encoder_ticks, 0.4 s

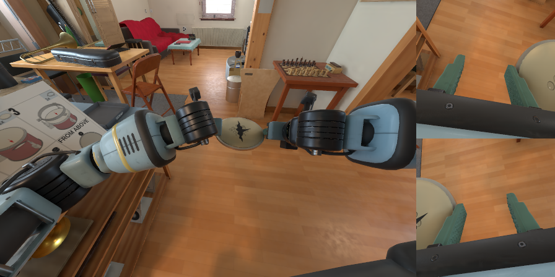R joints 129 60 -98 132 -137 86 90, 540 -284 143, 71 -20 -67, -26 -97 1, 60. L joints 106 9 -72 100 -150 92 66, 598 -46 141, 73 -13 -68, -19 -98 -2, 59. Torso joints 330. Base. Head -8 44. Camera 220 -11 455, 72 -9 -69, -13 -99 0
3517,2732,936,3552,495,3021,3072,60,3250,2147,1231,3185,342,3095,2804,59,330,0,0,2048,1962,2546

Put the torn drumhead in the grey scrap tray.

3516,2728,940,3555,495,3007,3075,62,3247,2141,1233,3188,346,3083,2805,62,330,5,-6,2057,1962,2546
